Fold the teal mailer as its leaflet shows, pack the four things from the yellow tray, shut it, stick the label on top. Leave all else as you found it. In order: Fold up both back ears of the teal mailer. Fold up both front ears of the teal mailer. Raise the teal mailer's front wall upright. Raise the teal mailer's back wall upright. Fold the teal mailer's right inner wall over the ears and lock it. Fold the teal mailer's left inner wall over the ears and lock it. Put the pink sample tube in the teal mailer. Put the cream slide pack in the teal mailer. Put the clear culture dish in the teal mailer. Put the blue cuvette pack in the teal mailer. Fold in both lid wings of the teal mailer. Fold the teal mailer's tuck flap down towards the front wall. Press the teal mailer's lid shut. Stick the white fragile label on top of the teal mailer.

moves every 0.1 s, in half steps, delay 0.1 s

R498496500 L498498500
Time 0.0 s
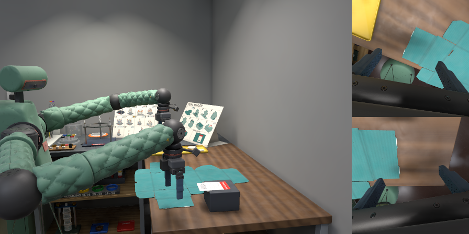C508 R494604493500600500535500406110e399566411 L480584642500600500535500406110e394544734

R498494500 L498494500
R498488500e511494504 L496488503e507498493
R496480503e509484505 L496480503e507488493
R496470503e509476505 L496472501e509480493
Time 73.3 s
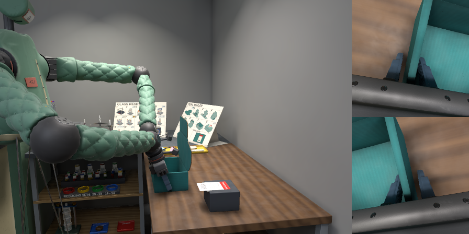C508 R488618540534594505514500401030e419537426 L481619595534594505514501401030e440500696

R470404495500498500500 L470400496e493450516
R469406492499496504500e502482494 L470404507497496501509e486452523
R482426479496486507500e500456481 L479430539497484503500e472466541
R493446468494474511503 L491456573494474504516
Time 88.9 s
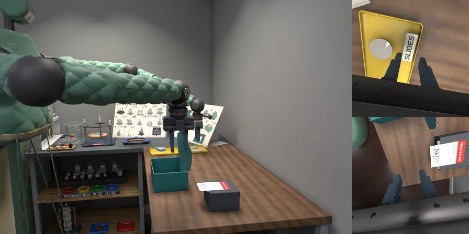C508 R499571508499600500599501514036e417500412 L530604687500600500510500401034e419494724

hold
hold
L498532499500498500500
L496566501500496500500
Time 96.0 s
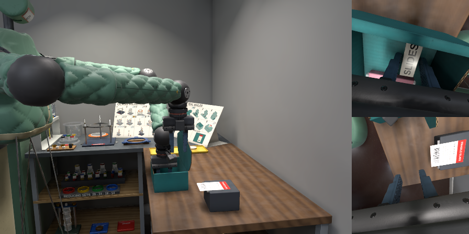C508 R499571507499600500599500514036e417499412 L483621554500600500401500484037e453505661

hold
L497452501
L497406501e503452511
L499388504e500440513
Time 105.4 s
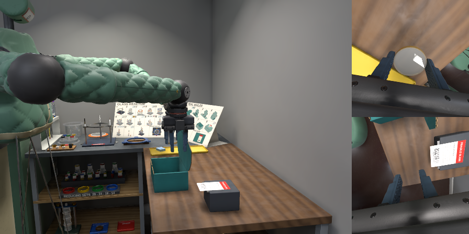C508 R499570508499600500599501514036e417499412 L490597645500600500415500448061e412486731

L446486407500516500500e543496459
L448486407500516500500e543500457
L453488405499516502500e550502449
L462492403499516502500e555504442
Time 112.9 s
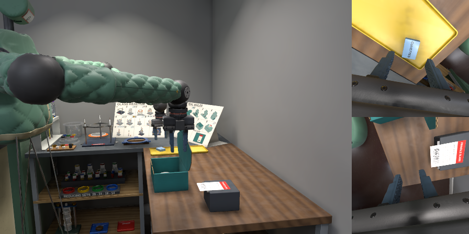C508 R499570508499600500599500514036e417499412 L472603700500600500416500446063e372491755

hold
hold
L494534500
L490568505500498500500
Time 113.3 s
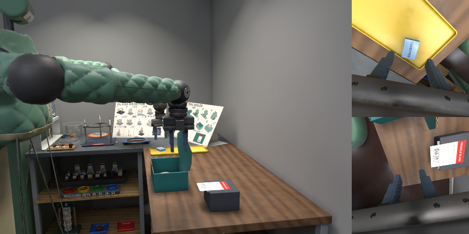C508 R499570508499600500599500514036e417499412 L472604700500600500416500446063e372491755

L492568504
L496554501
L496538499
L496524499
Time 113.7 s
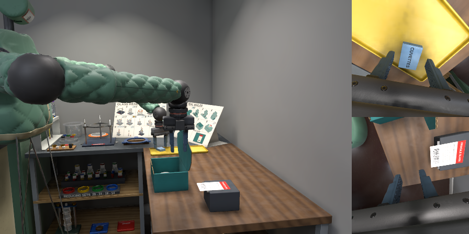C508 R499570508499600500599501514036e417499412 L471619701500600500416500445063e376495753

L496510499
hold
hold
L499496497500500500497
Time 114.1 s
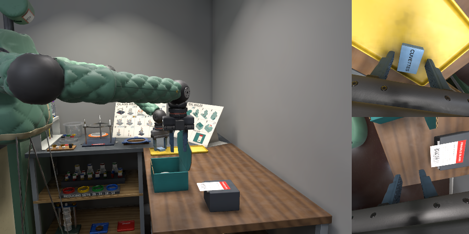C508 R499570508500600500599500514036e417499412 L471621701500600500416500445063e377497752

hold
L499496497500500500497
hold
L498496499500500500497
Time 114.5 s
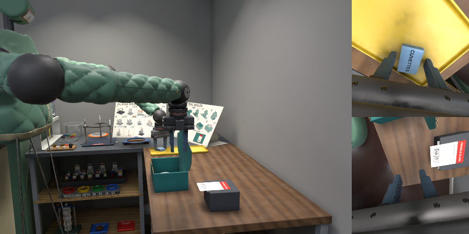C508 R499570508499600500599501514036e417499412 L471621701500600500416500445057e377497752

hold
L498496499500500500497
hold
L497496497502500501497
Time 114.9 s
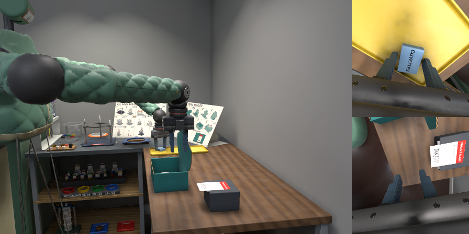C508 R499570508499600500599500514036e417499412 L471621701500600499416500445051e377497752

hold
L499496497500500500497
hold
L498496499501500498497
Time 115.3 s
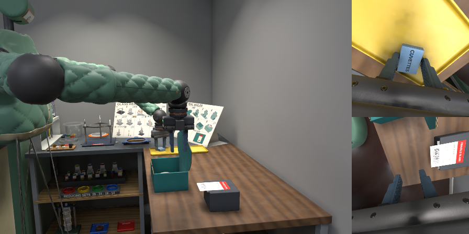C508 R499570508499600500599500514036e417499412 L471621701500600500416500445045e377497752

Le520496492
L496496499500500500497
L499496497
L499496497500500500497
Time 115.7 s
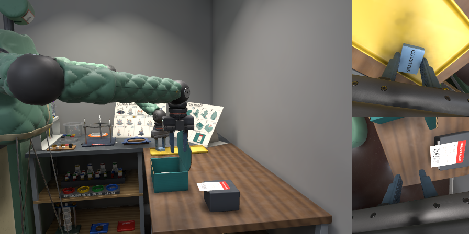C508 R499570508499600500599500514036e417499412 L471621701500600500416500445040e378496752

hold
L498496499
hold
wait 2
L497450497
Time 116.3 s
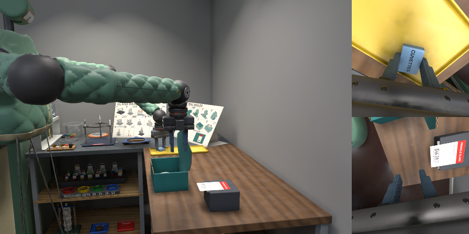C508 R499570508499600500599500514036e417499412 L471621701500600500416500445039e378496752

L499408491500498500500
L499408464500492500500
L499432432500486500500e529484488
L501456408500480500500e554486477
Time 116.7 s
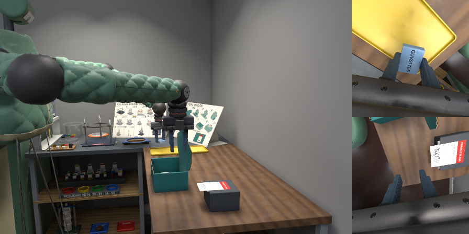C508 R499570508500600500599500514036e417499412 L471606696500600500419500442039e373493754

L502476396500478500500
L500488395499478502500
L499486392500476500500
L499484394500476500500e577498458
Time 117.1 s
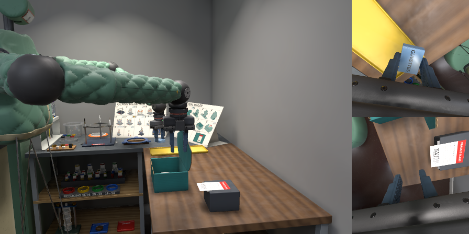C508 R499571508499600500599501514036e417499412 L472601674500600500430500429039e383491750

L499484394500478500500e581496453
L500484391500478500500e582498449
L501486395500476500500e579506446
L502484391500476500500e577508445
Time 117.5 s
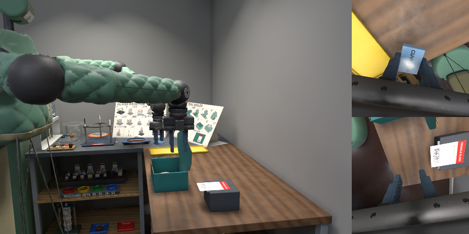C508 R499570508499600500599500514036e417499412 L472598650500600500444500417039e398490741

L501486395498478499500e577508439
L500486397498478499500e576506434
L501484393500476500500e577504431
L502488396500476500500e574510427
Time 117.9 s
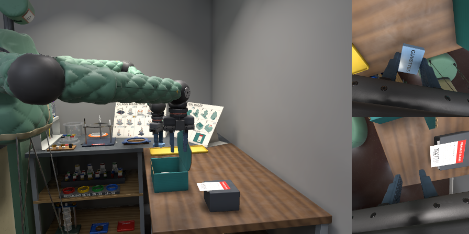C508 R499570508499600500599501514036e417499412 L473596627500600500459500409039e413490730

Re508510509 L509490396500478500500e573512423
L519494397498478499500e574512415
Re511512512 L526498399498476499500
L534496402500476500500e565518410
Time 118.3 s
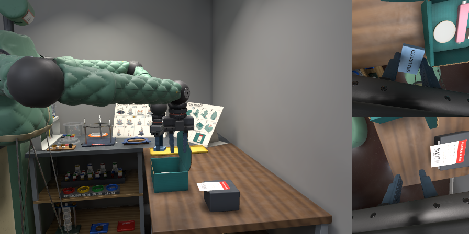C508 R499571507499600500599501514036e417500412 L476595604500600500476500403039e428491714

L536500402500478500500e563524405
L533506406500478500500
L535502404499478497500
L535502404499478497500e546526405
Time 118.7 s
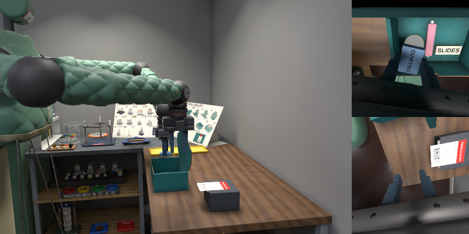C508 R499571507499600500599500514036e417500412 L485595582500600501494501400039e441494694

L535502406500478500500e543522400
L536502402500476500500e541522393
L534502410498478499500e531528405
L519498447498488499500e517522442
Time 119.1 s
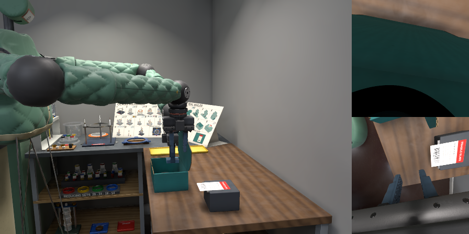C508 R499571507499600500599501514036e417500412 L493597560499600501512501401039e450497674

L505498485499496497500e506514475
Le504508489
hold
hold
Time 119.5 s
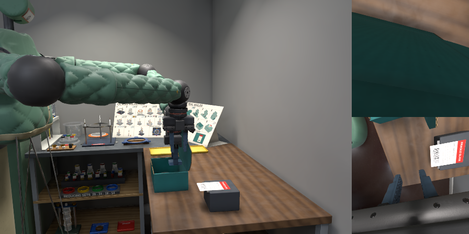C508 R499571507500600500599500514036e417499412 L495597555500600500516500401039e452498667

hold
hold
L499498504
L498498506
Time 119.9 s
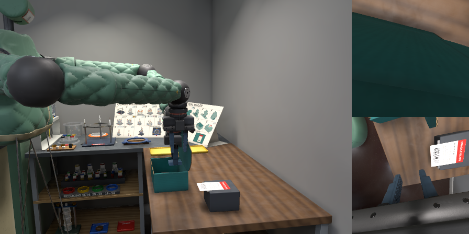C508 R499571507499600500599500514036e417500412 L495597555500600500515500401039e453498667

hold
L497496503
hold
hold
L497534501
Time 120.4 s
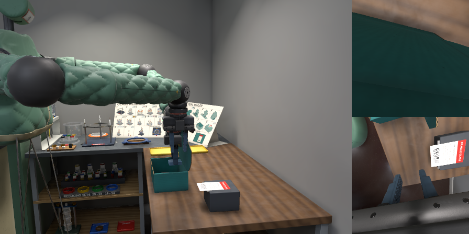C508 R499570507500600500599500514036e417500412 L495597556500600500515500401039e452498668

L497570501
L497584503
L501574504e500552473
L497558501e499542477
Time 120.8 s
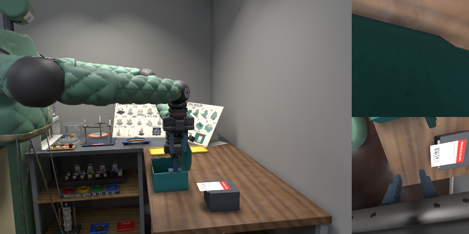C508 R499571507499600500599500514036e417500412 L495609556500600500515500401039e452506666

L497540501e501534477
L496528501500500500500e499530483
L497520501500498500508e499526485
Le501518485
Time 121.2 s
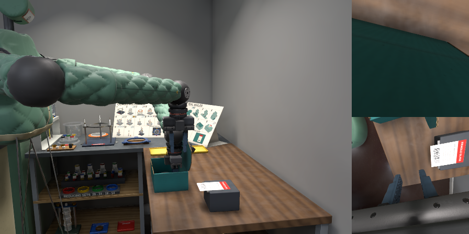C508 R499571507499600500599500514036e417499412 L495620556500600500515500401039e452512663

L497502501
hold
hold
hold
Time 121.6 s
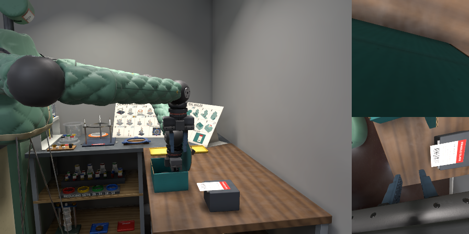C508 R499570507500600500599500514036e417499412 L495622556500600500516500401047e452513663

hold
hold
L499496504
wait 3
L497450501
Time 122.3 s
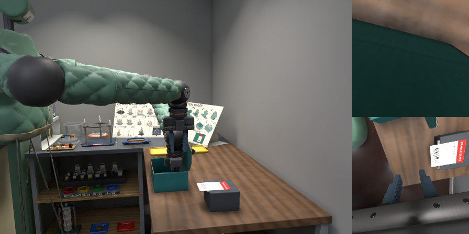C508 R499571507499600500599500514036e417499412 L495622556500600500516500401047e452513663

L497404501e506454506
L497384503500502500500e505442512
L492392510500504500497e501448515
L485404533500514500500
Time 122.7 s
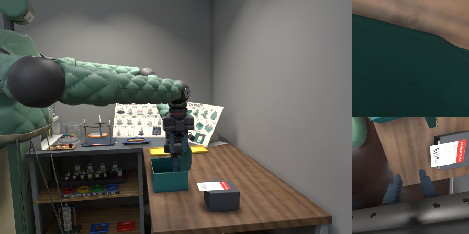C508 R499570507499600500599500514036e417500412 L494603556500600500515500401047e452503666

L473424558500526500500
L468442574499534502497
L463454581499536502495e471478570
Re508506509 L463458581500536500500e469474568
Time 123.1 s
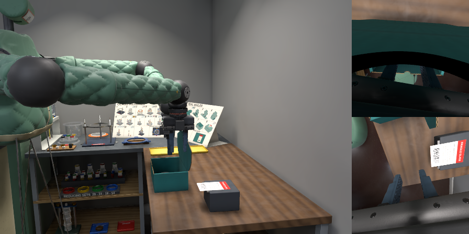C508 R499570507500600500599500514036e417500412 L489588569500600500495500400039e448493680

L463458581500538500497e465476569
L462462578502538501500e464486566
L470456574502538501500e462480564
L483464564500538500500e471482545
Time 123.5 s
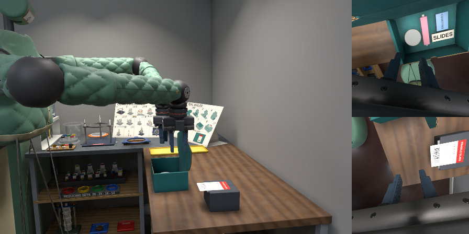C508 R499570507500600500599500514036e417500411 L481579586501600500466500406036e439486698

L498476550499536502500
L512480535501536503500
R502496507 L520482530502538501500
R513492530 L524484524500538500500
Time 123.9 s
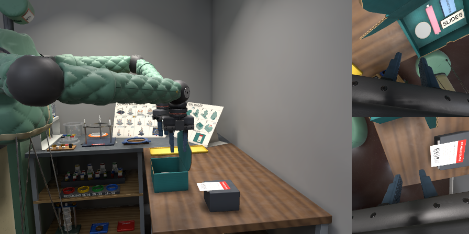C508 R499570507499600500599500514036e417500412 L482574596500600500441500419036e433482707

R526488557 L526486523500536500500
R531486571499498502500 L526486523500536500500
R533486574e561504572 L526486523499538502500e506498494
R533486574500498500500e558498574 L528486524500538500500e503496497
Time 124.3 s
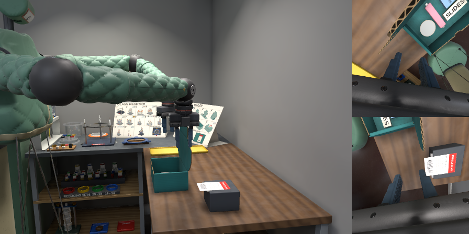C508 R505569520498600500599502515036e424500420 L488571601499600500420499439036e431482709

R530486564500498500500 L525486521500536500500e504500495
R516490541 L525484521500536500500
L527482519500538500500
L525484519500538500500
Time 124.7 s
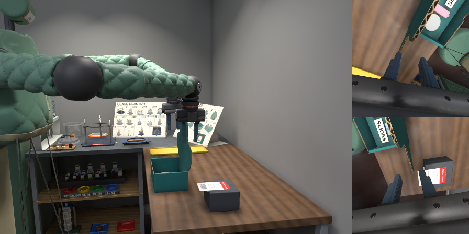C508 R511567531498600500599502516036e433499431 L495569606499600500407499464036e430480710

L524486518500534500500
L513490511500522500500
hold
hold
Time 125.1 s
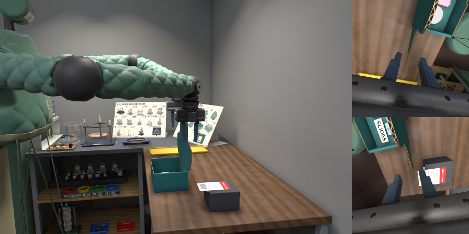C508 R511567531498600500599502516036e433499431 L499567609498600500401498484036e430480711

L498498499
R498496499
hold
L497496497
R500496500
hold
R497496501
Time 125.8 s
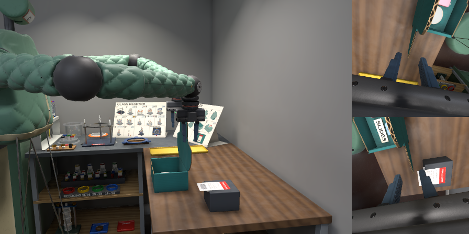C508 R511567531498600500599502516036e433499431 L499567609498600500401498484036e430480711

hold
hold
R497520497 L499522497e514514483
R497546497500502500500 L501546496500502500500e517526480
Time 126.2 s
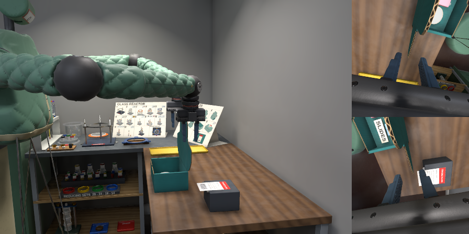C508 R511567531498600500599502516036e433499432 L499567609498600500401498484036e430480711

R497556497 L501554498e517536480
R496552499 L498552499e514532483
R498528499 L498528499
L496506499
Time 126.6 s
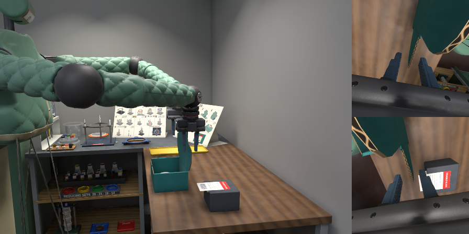C508 R511578531498600500599502515036e433504432 L500578609498600500401498485036e432485709

hold
R496496501500500500464 L496496501500500500464
hold
R498498499
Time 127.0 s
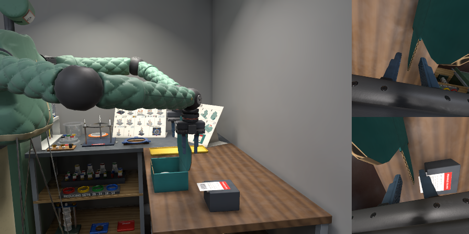C508 R511579531498600500599502515032e433505432 L499579609498600500401498485036e432485709

hold
hold
hold
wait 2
R490498499500516500500 L490498497500484500500
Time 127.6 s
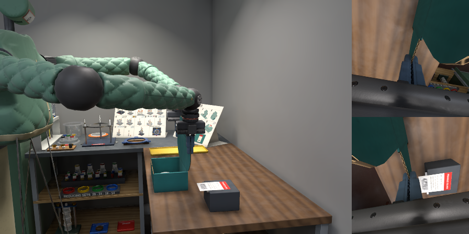C508 R511579531498600500599502515002e433505432 L499579609498600500401498485002e432485709

R482498498498530499500 L482498496500468500500
R479498500498536499500 L481498494500462500500
R481498500500538500500 L482498492500464500500
R480498502500536500500 L482498492500464500500
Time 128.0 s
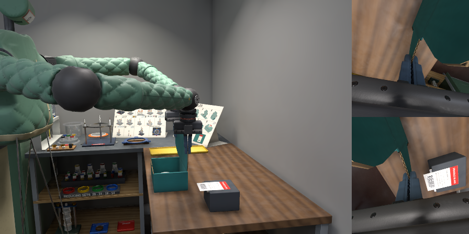C508 R508579531498600500600502497002e432506431 L497579608498600500406498466002e431486710

R480498504499536502500e504504508 L482498490500462500500e508504488
R482498505499538502500 L483498488500462500500e511500485
R481498506500538500500 L483498488500464500500
R481498506498538499500 L483498486500464500500
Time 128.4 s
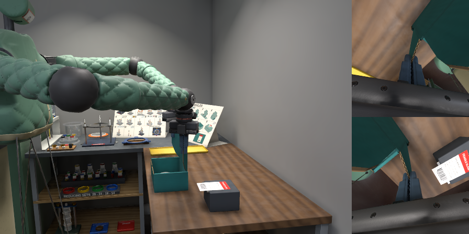C508 R504579531498600500595502469002e431506429 L494579606499600500419499442002e431485710

R483496507499536502500 L486496485499464502500
R482496509499536502500 L484496484499462502500
R482498511499536502500 L486498485500464500500
R484498511500536500500e510504516 L487498483500464500500
